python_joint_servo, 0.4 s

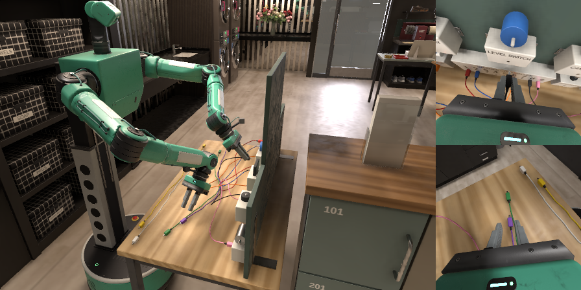R joints 74 27 -110 83 -108 101 -8, 546 -270 887, -22 -61 -76, -94 34 1, 28. L joints 84 12 -107 82 42 -65 89, 732 -12 1015, 65 1 -76, 0 -100 0, 13. Torso joints 780. Base. Camera 955 -1148 1649, -27 85 -45, 96 29 -1
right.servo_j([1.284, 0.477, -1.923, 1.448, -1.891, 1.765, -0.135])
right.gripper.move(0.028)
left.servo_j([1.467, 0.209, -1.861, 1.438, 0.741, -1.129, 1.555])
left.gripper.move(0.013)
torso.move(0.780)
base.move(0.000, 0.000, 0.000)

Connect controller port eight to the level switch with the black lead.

right.servo_j([1.276, 0.477, -1.921, 1.437, -1.887, 1.762, -0.126])
left.gripper.move(0.000)
